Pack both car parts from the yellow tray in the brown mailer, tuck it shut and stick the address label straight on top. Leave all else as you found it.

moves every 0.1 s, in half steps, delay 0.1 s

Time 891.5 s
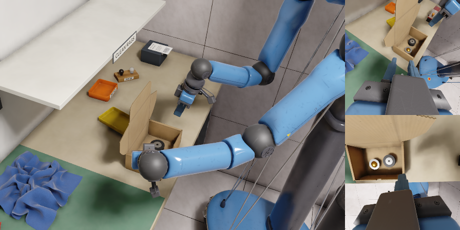C539 R529730531475597507525500597000e611695563 L498712458495564576600500507033e578674442

B503556426
B503553430
B502549435
B502545440
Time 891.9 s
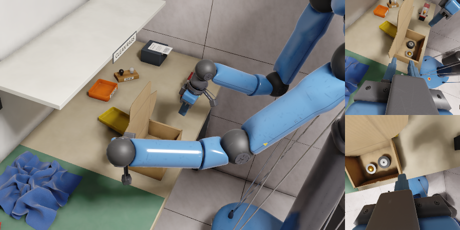C539 R534730533477597512546500589000e621695546 L488712468512564576599500484033e562674435

B501540447
B501534455
B500527464
B500520473
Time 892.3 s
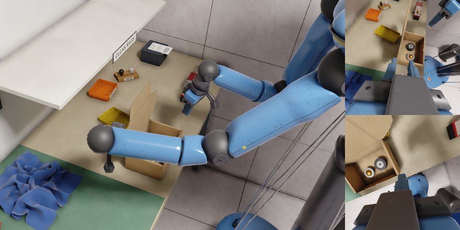C539 R537730534480597515559500581000e626695533 L481712477523564573595500469033e549674433

B500512484
B500505493
hold
hold
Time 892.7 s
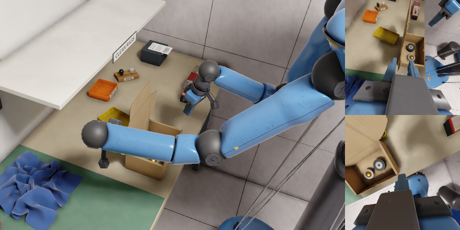C539 R538730535480597516562500578000e627695528 L480712480527564572594500465033e545674433

hold
hold
hold
R484488505500494502500 L496500506500502500500
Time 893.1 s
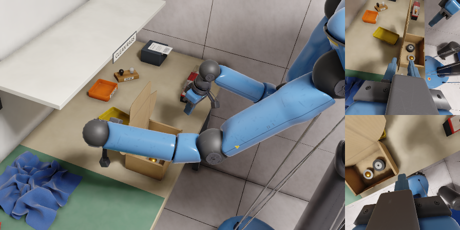C539 R538730535480597516562500578000e627695528 L480712481526564572594500465033e545674433

R469474514502486504500 L495500516
R449460523502480506500 L497498514500502500500
R434448528502474508500
R426440531503470510500
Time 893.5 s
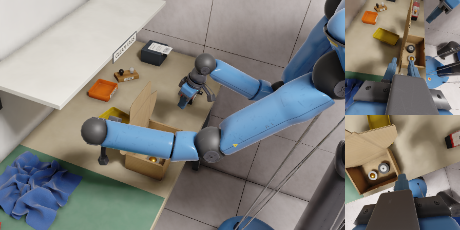C539 R530723539475596515553501585000e622694529 L480712483528564571593500464033e543673434

R424440531505468510500 L500500500
R424440531505468510500
R426440531505470510500
R428440531505470510500
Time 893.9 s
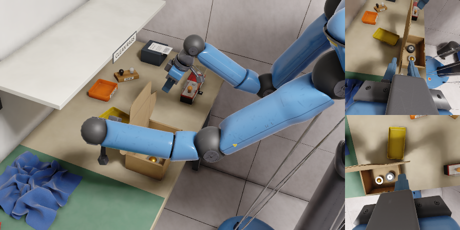C539 R513710546465593510531501595000e608689532 L480712483527564572593500464033e543673434

R432444530502472508500
R447456523502478506500
R465470514502484506500
R482484507
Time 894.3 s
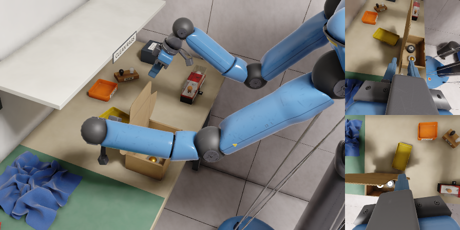C539 R501700551460591506514500599000e596682537 L480712483527564571593500464033e543673434

R496494502
hold
hold
hold
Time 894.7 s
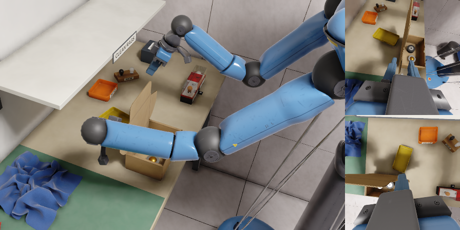C539 R498698552458591505510500599000e594681538 L480712483527564572593500464033e543673434

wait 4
R500500500
hold
hold
R491502487 L505512510
R478502469 L509526523
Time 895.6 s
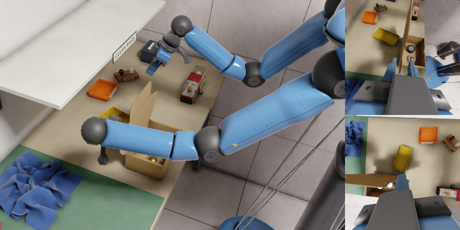C539 R498699552458591505511500599000e594681538 L480712483527564572593500464033e543673434

R471500450 L514536533
R470500436 L516538539
R469500428 L519540543
R471498428 L519538543
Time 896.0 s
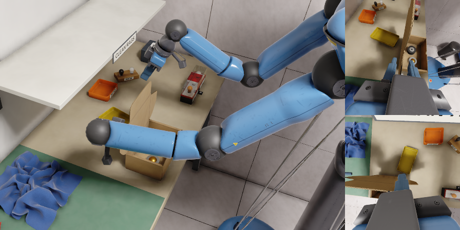C539 R493699542458591505511500599000e590678533 L482719489528564571593500464033e545675437

R475500427 L514532535
R480500429 L512524529500500500467
R486500441 L507512516
R493498456
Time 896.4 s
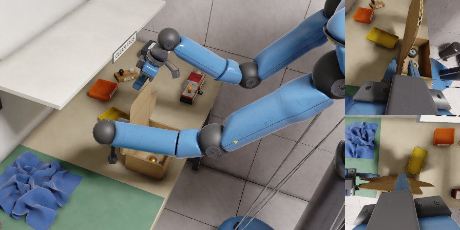C539 R487699526458591505511500599000e586675526 L486727498528564571593500464033e547675441

R499498478 L500500500
hold
hold
hold
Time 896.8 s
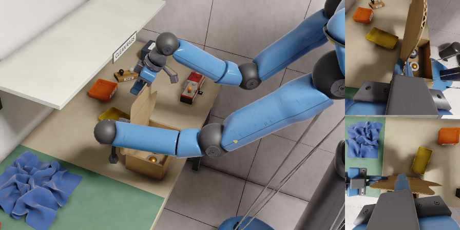C539 R486699520458591505511500599000e585674524 L486727498528564572593500464007e547675441

hold
R500500500
hold
hold
R520498493
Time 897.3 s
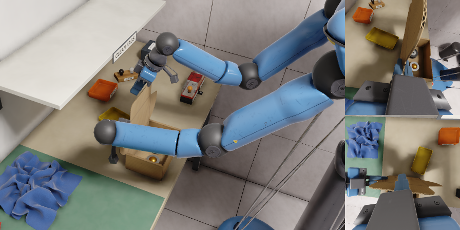C539 R486699520458591505511500599000e585674524 L486727498528564572593500464007e547675441

R537500486
R549508481
R551516479
R547530479
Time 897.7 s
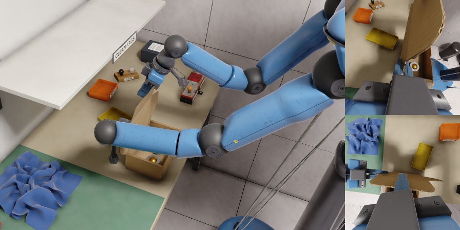C539 R494700517457590505511500599000e590678523 L486727498527564572593501464007e547676441

R539544480
R529556480
R519562483
R513562485
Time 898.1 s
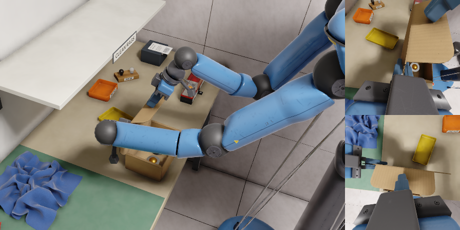C539 R501708513457590505511500599000e599684522 L486727498527564572593501464007e547676441

R513562489
R513556491
R514548495
R510532497
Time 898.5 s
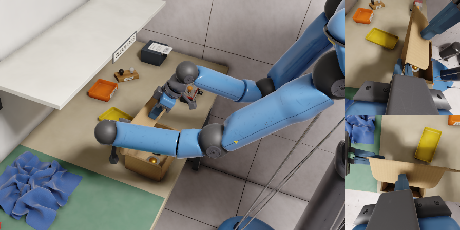C539 R504719511457590505511500599000e604687522 L486727498527564572593501464007e547676441

R508518500
R518506493
R535502486498498498540 L500500500500500498520
R551500487498488502540
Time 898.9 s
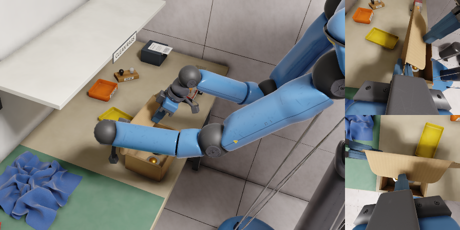C539 R506722510457590505511500599000e607689522 L486727498528564572593500464007e547675441

R556498499496478506540
R552500529495466508540
R546500559493458510540
R537500580491454513533
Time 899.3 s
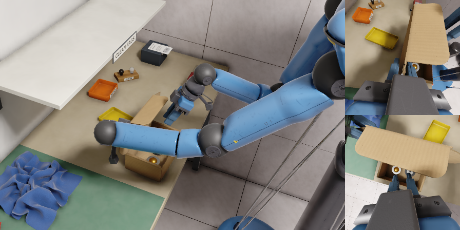C539 R519722513453588493490503599030e620694525 L486727498528564572593500464027e547675441

R530498590493454512500
R520496593493454510500
R512496591493454510500
R502496590495454510500
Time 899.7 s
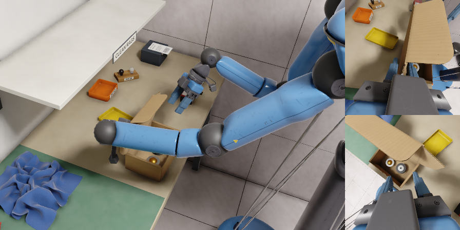C539 R525721533452582470456507590056e628695532 L486727498528564572593500464027e547675441

R491494587495452512500
R481496583493452512500
R471500578495454510500 L500500498
R458504567495454510500 L495506486498500502500
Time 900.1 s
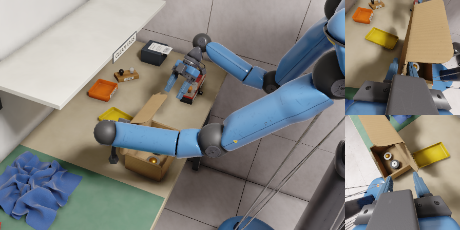C539 R522720551459576450427506568056e618692543 L486727498528564572593500464027e547675441

R451512549495454510500 L488510471496500502500
R453526519497458510500 L484514461494500502500
R459538491499466508500 L483516455494500502500
R470540472500482506500 L483516451494500502500
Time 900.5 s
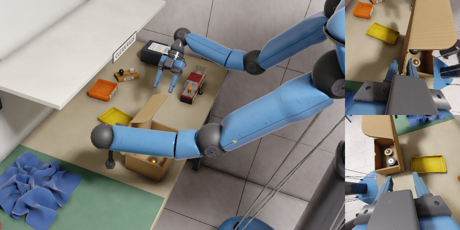C539 R512724560472571435409502541056e599679557 L483730492527567569593500464027e545674439

R480538467 L483514453494500502500
R484536469502500500500 L485512459494500502500
R486528475502500500460 L490510469494500502473
R493516486500500500460 L495508482
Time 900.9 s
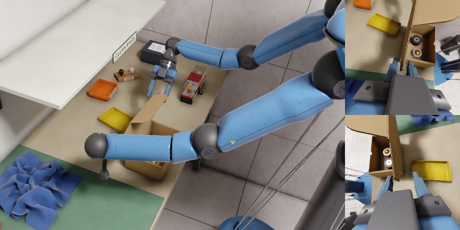C539 R507732553475571434407500535056e592674557 L480733482526570567593500464027e542671436

R498506496500500500460
hold
hold
R502498500500500500460
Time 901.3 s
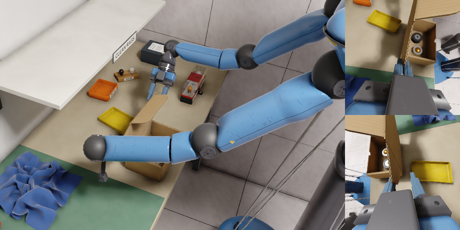C539 R506734552475571434406500535035e591674556 L479734481525571566593500464006e541671435

R502498500500502500472
L500498500
R500500500500500500500
hold
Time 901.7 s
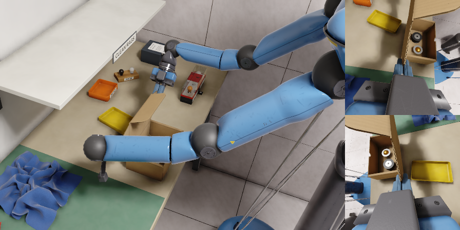C539 R506734552474571434407500536006e591674556 L479734481525571566593500464006e541671435

hold
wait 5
R506500498500516500500 L508498500500484500500
R514500493500532500500 L516498497500468500500
R521500487500542500500 L526500496500458500500
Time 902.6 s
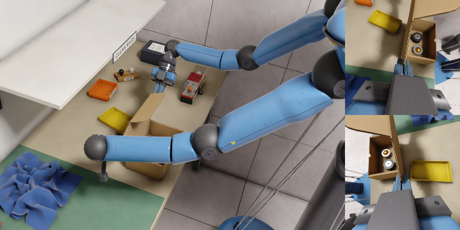C539 R506734552472571435408500540006e593676555 L479733481522571567595500468006e544674435

R521502485500546500500 L526500498500454500500
R519502483500548500500 L528500500502452500500
R517500481500550500500 L526500504502452500500
R515500479500550500500 L525500508500450498500
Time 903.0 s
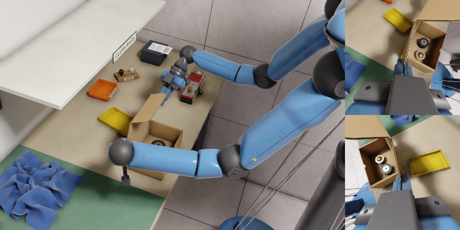C539 R511734549452571448427500568006e611689546 L484733480499571570600500502006e565688432

R513500477500548500500 L523500509500450498500
R510502475500548500500 L525502510502452500500
R508502475500550502500 L523502513502452502500
R506502476500548502500 L521500515500452500500
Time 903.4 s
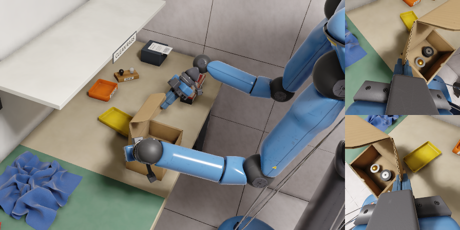C539 R514733545437571470457500590006e626695536 L489733481473571565592500538006e584695432

R504502476500548500500 L519500515500452500500
R502502474500548500500 L517500517500452500500
R500502474500548500500 L517500519500450500500
R498502474500550500500 L515500519500450500500
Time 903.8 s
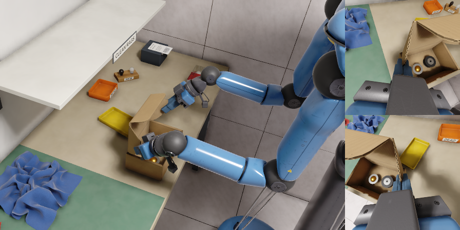C539 R515733540430571495492500600006e635697531 L494733484452571551573500569006e598697431

R497502476500550500500 L513500519500452500500
R495504476500548502500 L511502521500452502500
R495506476500546506500 L511502521502454506500
R501512480503538518500 L513508515509462517500
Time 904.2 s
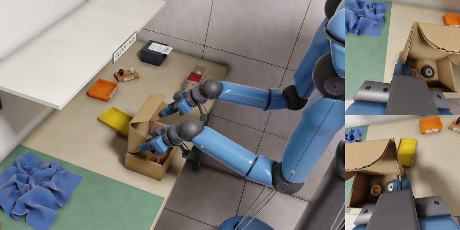C539 R515733535432570521529500596006e634697528 L497734488436571530542500591005e603697430

R509518483508526530500 L516516507514474529500
R513524487512512535500 L518520499516488535500
R515526491514504537500 L518520495516496539500
R514526495514498533500 L514520495514502535500
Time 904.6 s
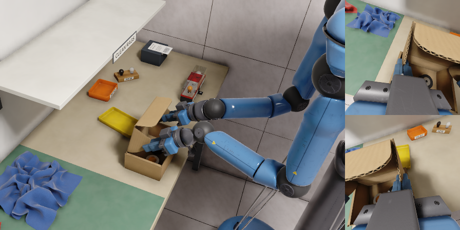C539 R516736532425554540548503587006e637697527 L500737489419554520523498597005e608697426

R508522498512494525500 L508516496510506527500
R506520500509492519500 L504516494505506522500
R506520502509494517500 L504514494503506522500
R506518504511490513500 L504510494501512520500
